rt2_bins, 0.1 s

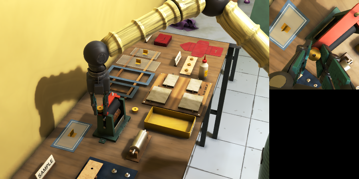R 799 56 139, 0 0 -100, -88 -48 0, 22. Camera 311 946 931, 30 -76 -58, -93 -37 0

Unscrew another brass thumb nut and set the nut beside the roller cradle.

0 128 128 128 128 128 170 226
